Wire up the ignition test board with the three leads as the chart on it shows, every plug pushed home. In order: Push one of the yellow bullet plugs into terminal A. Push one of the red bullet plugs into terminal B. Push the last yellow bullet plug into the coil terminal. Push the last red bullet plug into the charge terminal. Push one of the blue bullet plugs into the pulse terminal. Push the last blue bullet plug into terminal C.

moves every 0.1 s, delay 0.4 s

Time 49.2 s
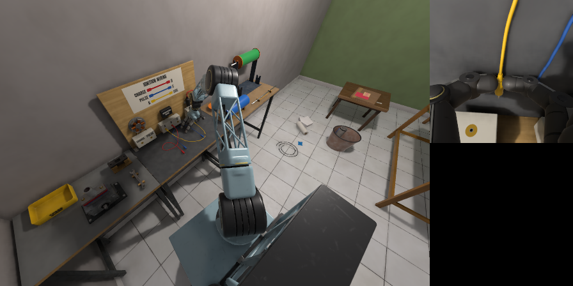C549 R453706485483598514437501422005t500483657i530626656m500511659r470615665e505568391

R500495500t500508496i500492505m500487493r500492505
Ri500492505r500493504
Ri500492505r500496502
Ri500492505r500499500
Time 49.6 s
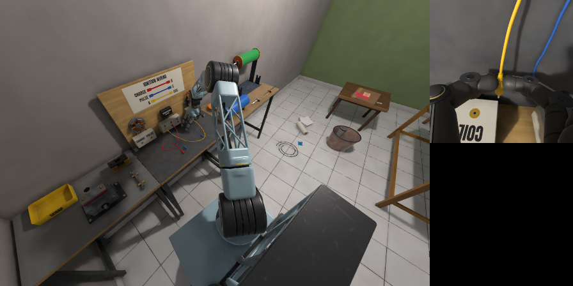C549 R453699485484597516437503422004t500484657i530616663m500511659r470606671e505563389

Ri500492504
R502500499i500492504r500499500 B502500500
R504500496i500493504r500498501 B504500500
R505500494 B508500500
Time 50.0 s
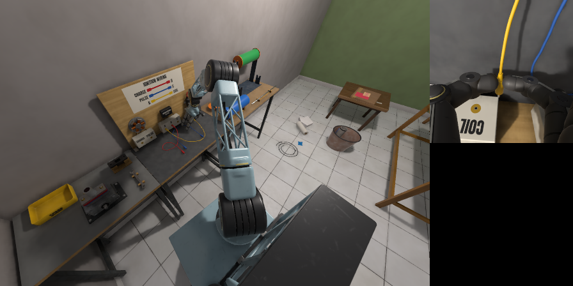C549 R453697485484597516437503422005t500484658i530607669m500512660r470597676e505563388

R506500491 B511500500
R508499490 B513500500
R509500489 B514500500
R509500488e503491495 B514500500
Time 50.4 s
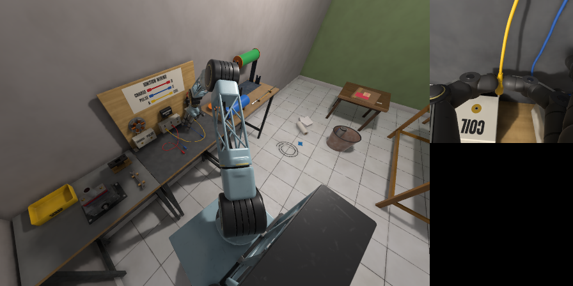C549 R454697484484597517437503422005t500484658i530598674m500511660r470596676e505562388

R508500489e503491495 B514500500
R508499490e503493495 B513500500
R508499492 B511500500
R505500494499500500500 B508500500
